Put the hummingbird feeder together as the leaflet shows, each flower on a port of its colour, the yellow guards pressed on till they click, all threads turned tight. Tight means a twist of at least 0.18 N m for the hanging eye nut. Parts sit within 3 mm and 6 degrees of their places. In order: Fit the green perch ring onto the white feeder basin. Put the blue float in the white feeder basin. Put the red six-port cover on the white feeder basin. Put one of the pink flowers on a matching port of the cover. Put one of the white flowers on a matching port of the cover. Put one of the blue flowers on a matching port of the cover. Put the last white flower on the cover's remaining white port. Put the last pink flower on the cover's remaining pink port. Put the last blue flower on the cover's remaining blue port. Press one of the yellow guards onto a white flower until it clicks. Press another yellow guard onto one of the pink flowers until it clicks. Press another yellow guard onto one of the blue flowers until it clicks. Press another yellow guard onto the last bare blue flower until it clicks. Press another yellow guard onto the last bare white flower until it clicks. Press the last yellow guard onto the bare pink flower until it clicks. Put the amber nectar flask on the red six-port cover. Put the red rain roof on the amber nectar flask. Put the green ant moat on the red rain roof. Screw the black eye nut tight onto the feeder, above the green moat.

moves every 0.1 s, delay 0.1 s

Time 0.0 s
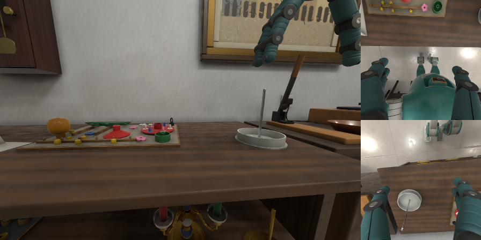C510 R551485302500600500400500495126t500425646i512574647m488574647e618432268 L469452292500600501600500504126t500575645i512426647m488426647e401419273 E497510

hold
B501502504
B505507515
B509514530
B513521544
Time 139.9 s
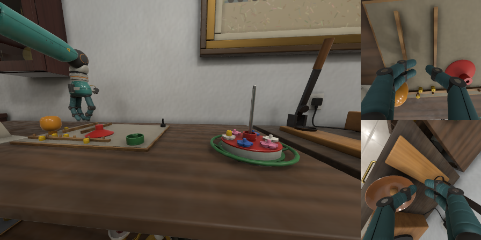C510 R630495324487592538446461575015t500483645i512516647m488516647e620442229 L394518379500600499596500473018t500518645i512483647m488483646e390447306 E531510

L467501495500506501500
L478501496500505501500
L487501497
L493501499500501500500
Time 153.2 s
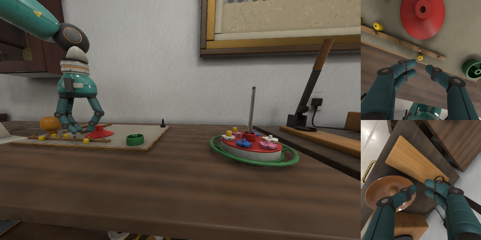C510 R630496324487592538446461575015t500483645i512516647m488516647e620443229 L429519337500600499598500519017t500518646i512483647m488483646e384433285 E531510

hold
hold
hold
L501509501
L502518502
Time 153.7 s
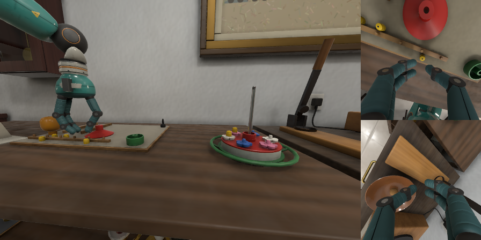C510 R630496324487592538446461575015t500483645i512516647m488516647e620443229 L428519337500600499598500519017t500518646i512483647m488483646e384432284 E531510

L501519502
L500515501
L500509500
L501505500
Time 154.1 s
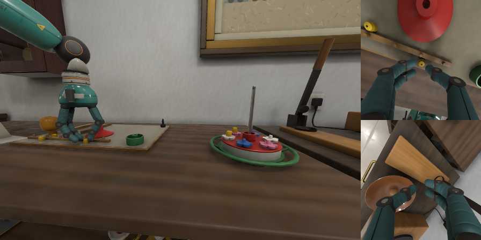C510 R630496324487592538446461575015t500483645i512516647m488516647e620443229 L429526338500600499598500519017t500518646i512483647m488483646e385434288 E531510

L500502500
hold
hold
Lt500494500i500506500m500505500
hold
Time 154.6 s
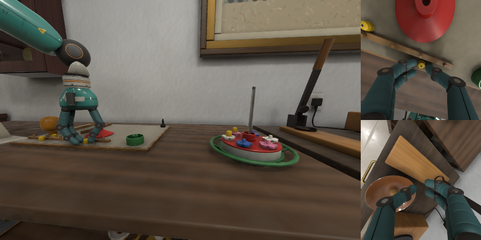C510 R630496324487592538446461575015t500483645i512516647m488516647e620443229 L429528338500600499598500519017t500518646i512483647m488483646e385434289 E531510

L500499501m500505500
Lt500496498i500504498m500502499
L500500500t500490495i500509496m500506497
Lt500486493i500512494m500509496
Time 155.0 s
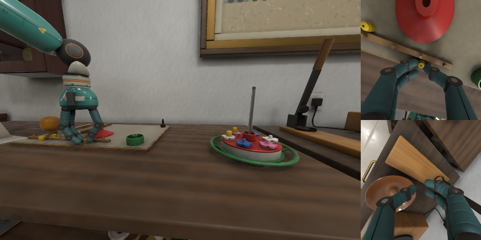C510 R630496324487592538446461575015t500483645i512516647m488516647e620443229 L429527338500600499598500519008t500513646i512487647m488488646e385434289 E531510

Lt500489495i500511495m500507497
Lt500490495i500513494
Lt500491496i500515494m500502499
hold
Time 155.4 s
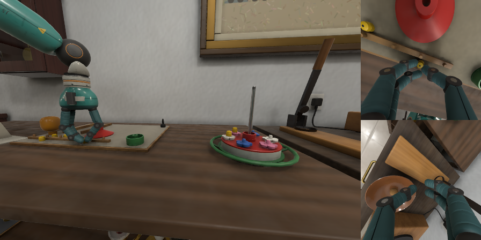C510 R630496324487592538446461575015t500483645i512516647m488516647e620443229 L429528338500600499598500519001t500509644i512487647m488496643e385434289 E531510

L501496500m500501500
L501489500
L509484501
L523484502500502500500
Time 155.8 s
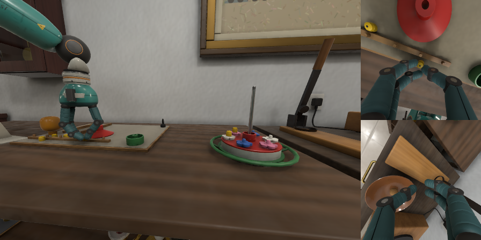C510 R630496324487592538446461575015t500483645i512516647m488516647e620443229 L429524338500600499598500519001t500509644i512487647m488497643e385434288 E531510

L538484502500504500500t500492497
L548484503500504500500m500499500
L554483503499504500500t500493497i500514494
L557483504499505500500i500513495m500499501
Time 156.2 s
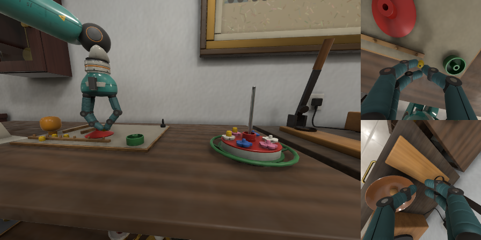C509 R630496324487592538446461575015t500483645i512516647m488516647e620443229 L447517339500600499599500514001t500510644i512487647m488496643e387438296 E531510

L557484504500505500500t500493497m500499501
L558484504501505500500e535533548
L558484503500505500500
L558484503500506500500t500494498i500512495m500499500
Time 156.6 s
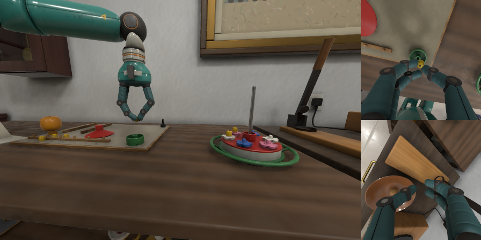C510 R630496324487592538446461575015t500483645i512516647m488516647e620442229 L472510340500600499600500506002t500510644i512487647m488495644e398453316 E531510

L558485503500506499500
L559485503500505499500t500495498
L559486503500505500500i500511496e560506523
L559488503500506500500m500499501e560495516
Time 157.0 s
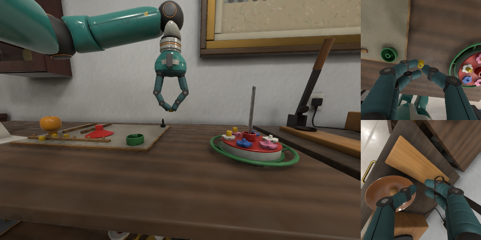C510 R630495324487592538446461575015t500483645i512516647m488516647e620442229 L497503341500600498600500498002t500511645i512487647m488495644e422462332 E531510

L560490502501506500500e559489510
L559492501501506499500e556484504
L559496500501506499500
L559502499500507499500
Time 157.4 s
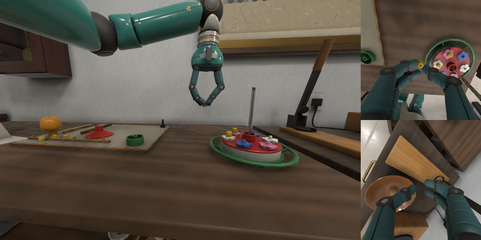C510 R629495322487592538446461575015t500483645i512516647m488516647e618442227 L522498340499600499599501489003t500511645i512487647m488494644e446457336 E531510

L556513496500508499500
L552522493501508499500t500495498
L542528492501508499500
L531528492500507499500i500510496
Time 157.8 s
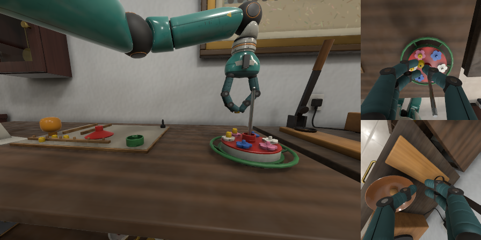C510 R629496322487592538446461575015t500483645i512516647m488516647e618442227 L545505338499600499597501478003t500511645i512487647m488494644e470459333 E531510

L520524493500505499500
L512517495
L507510498500501499500
L504506499
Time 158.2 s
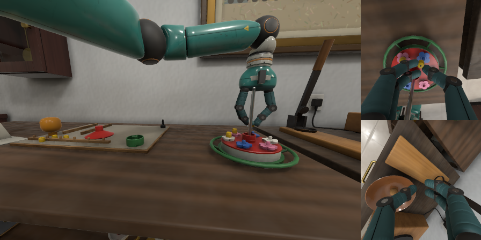C510 R628496322487592538446461575015t500483645i512516647m488516647e618442227 L553514335499600499596500472003t500511645i512488647m488494644e479464330 E531510

L502503499500501500500
hold
hold
hold
L501503501502500503500
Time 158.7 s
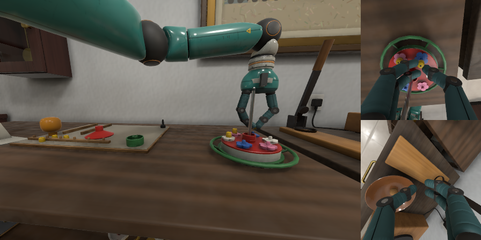C510 R628496322487592538446461575015t500483645i512516647m488516647e618442227 L554515335499600499596500471003t500511645i512488647m488494644e480465330 E531510

L503506501503500505500
L503505500503500504500
L501504500
L499504500
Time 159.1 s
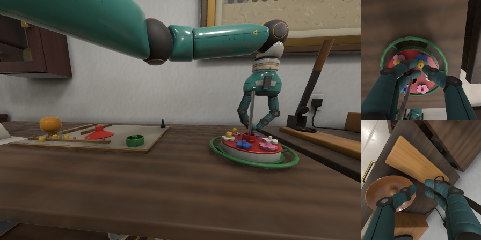C510 R629496322487592538446461575015t500483645i512516647m488516647e618442227 L555517335494600502596506471003t500511645i512488647m488494644e483465328 E531510

L499504500
L500504500
L500504500
L500504500
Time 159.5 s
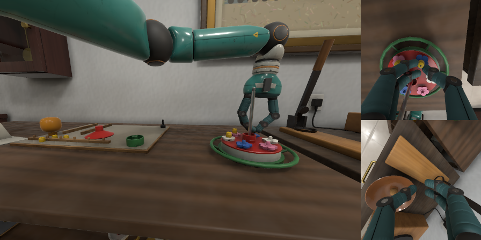C510 R629496322487592538446461575015t500483645i512516647m488516647e618442227 L555518335494600503596506471003t500511645i512488647m488494644e483466328 E531510

L500503500
L500503500
L500504500
L500505500
L500506500
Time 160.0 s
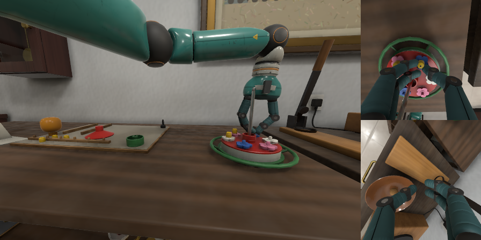C510 R629496322487592538446461575015t500483645i512516647m488516647e618442227 L555519335495600503596506471003t500511645i512487647m488494644e483466329 E531510

L500506500
L500506500i500511496
Lt500494498i500512496m500501500
Li500513495m500501499
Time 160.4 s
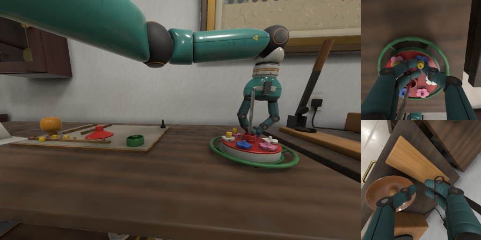C510 R629496322487592538446461575015t500483645i512516647m488516647e618442227 L555520335495600503596506471003t500511645i512487647m488494644e483467329 E531510

hold
Li500512496
Lt500493498
L501502501i500514495m500501500
L501499501t500493497
L501498501
L501497501t500495498i500512496m500499501
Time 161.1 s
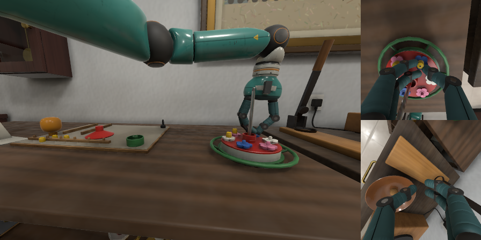C510 R629496322487592538446461575015t500483645i512516647m488516647e618442227 L555519335494600503596506471002t500510645i512487647m488495644e484466328 E531510

L501497501i500511496
L501497500t500496499i500510496m500498501
Lt500497499m500498501
Li500509497m500497501
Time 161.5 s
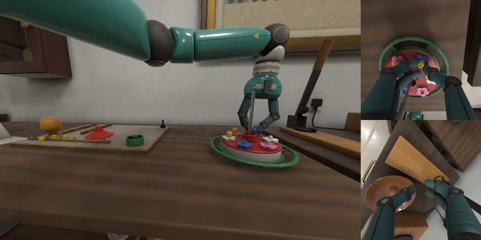C510 R628495322487592538446461575015t500483645i512516647m488516647e618442227 L555518335494600502596506471003t500511645i512487647m488494644e484466328 E531510

Lt500497499i500507497
Lt500498499i500507498m500497501
Li500505498m500499500
L500501501t500499500i500502500
L500502501t500501500i500499500
Lt500502500i500498500m500499500
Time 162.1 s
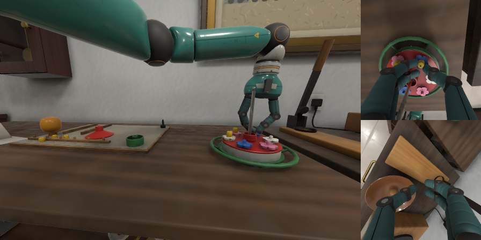C510 R629495322487592538446461575015t500483645i512516647m488516647e618442227 L555518335494600502596506471006t500512646i512487647m488491645e484466328 E531510

Lt500503500i500497499m500497500
Lt500504500i500496500m500495500
Lt500504500i500497500m500494501
Li500499500m500495501
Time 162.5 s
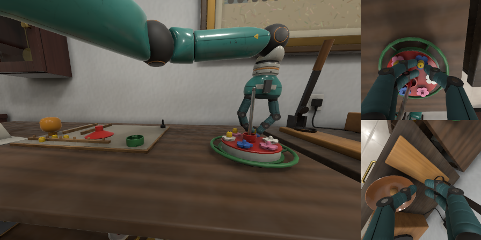C510 R629496322487592538446461575015t500483645i512516647m488516647e618442227 L555519336494600503596506471011t500515646i512484647m488489645e484466328 E531510

L500499500m500496501
L499493500
L497485501
L487479504499498499500
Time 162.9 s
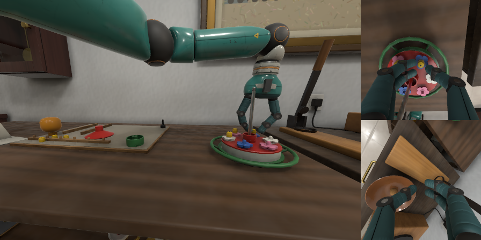C510 R629496322487592538446461575015t500483645i512516647m488516647e618442227 L555518336494600502596506471017t500518646i512483647m488484646e484465328 E531510

L475477508499496499500
L459482509499495499500
L448489507499495499500
L442497505499495500500
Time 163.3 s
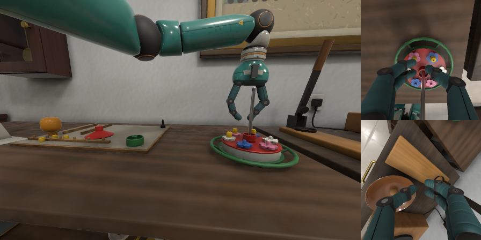C510 R629496322487592538446461575015t500483645i512516647m488516647e618442227 L545509338496600502597504475017t500518646i512483647m488484646e473461332 E531510

L441500503499495500500
L440503501499495500500
L440503501499495500500e439496498
L440504501499495500500e438493492
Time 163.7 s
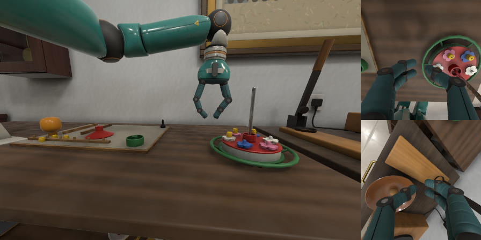C510 R629496322487592538446461575015t500483645i512516647m488516647e618442227 L520508340497600501598503483017t500518646i512483647m488484646e447461336 E531510

L440504501499495500500
L441503501500496500500
L441506500499496500500
L442504501499495500500
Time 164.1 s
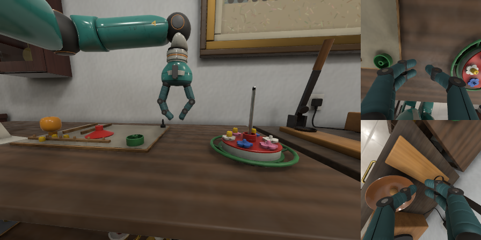C510 R629495322487592538446461575015t500483645i512516647m488516647e618442227 L493510341498600500599502490017t500518646i512483647m488484646e420458331 E531510

L441504501499495500500
L441504500499495500500
L442504500500496500500
L441505501500496500500
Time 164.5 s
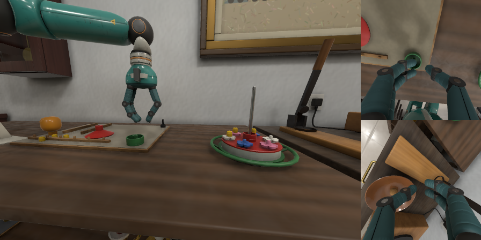C510 R629495322487592538446461575015t500483645i512516647m488516647e618442227 L468511341499600499600501497017t500518646i512483647m488484646e398451316 E531510

L442505501499495500500
L441505501499495500500e476480456
L441504501500495500500e481483457
L442504501500495500500e486485461
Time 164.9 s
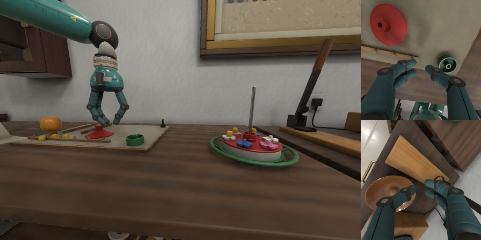C510 R629495322487592538446461575015t500483645i512516647m488516647e618442227 L442514342499600499600501504017t500518646i512483647m488484646e385441297 E531510

L442505501500496500500e489487465
L442505501500496500500
L441505501500495500500
L443505501500495500500
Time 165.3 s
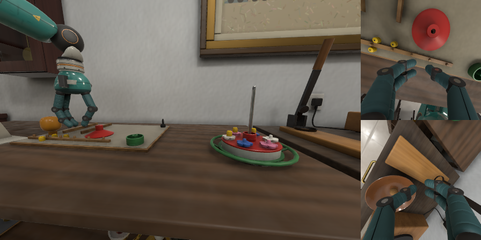C509 R630495324487591538446461575015t500483645i512516647m488516647e620442229 L418516344500600499599500511017t500518646i512483647m488484646e381436283 E531510

L448504501500496500500
L457503501500497501500e497501490
L466503501500498501500
L477502501500498500500
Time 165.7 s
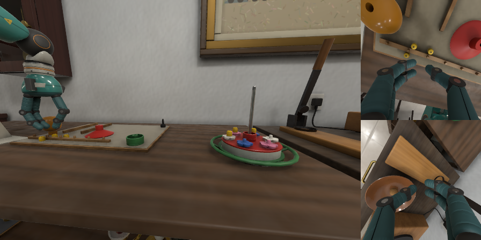C509 R630496324487592538446461575015t500483645i512516647m488516647e620443229 L396518344500600499599500517017t500518646i512483647m488484646e380434276 E531510

L487501500
L493501500
L496501500
hold
